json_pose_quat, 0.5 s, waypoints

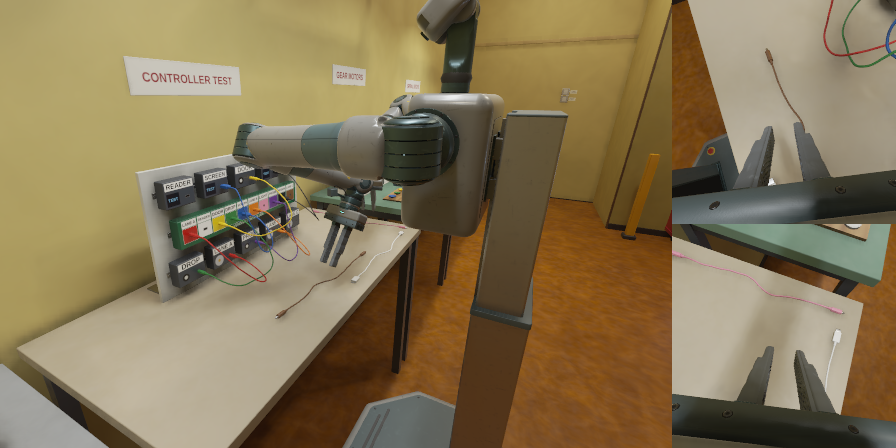R 417 -392 141, 11 -49 -86, -98 -22 0, 30. L 364 24 91, 14 49 -86, 96 -27 0, 29. Base. Camera -108 846 564, 45 -82 -35, -88 -48 1
{"right": {"position": [0.417, -0.392, 0.141], "rotation": [0.163, 0.753, -0.605, 0.202], "gripper": 0.030}, "left": {"position": [0.364, 0.024, 0.091], "rotation": [0.157, -0.768, -0.585, -0.208], "gripper": 0.029}, "base": [0.000, 0.000, 0.000]}

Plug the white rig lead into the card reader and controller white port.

{"right": {"position": [0.301, -0.507, 0.060], "rotation": [0.188, 0.681, -0.684, 0.182]}, "left": {"position": [0.303, -0.057, 0.057], "rotation": [0.182, -0.685, -0.681, -0.184]}}
